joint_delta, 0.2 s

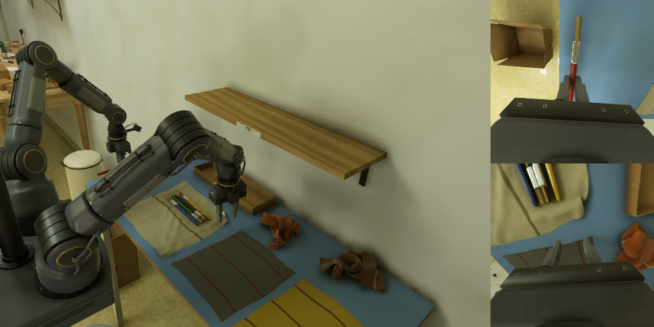R joints 6 45 16 86 -37 58 -52, 536 -182 68, 0 0 -100, 99 -17 0, 43. L joints 31 29 13 106 -37 44 6, 422 358 44, 0 0 -100, 1 -100 0, 11. Torso joints 522. Base. Camera -74 -911 784, 60 64 -48, 75 -66 6

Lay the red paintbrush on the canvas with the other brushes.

L496497518502493514446489 B500500500
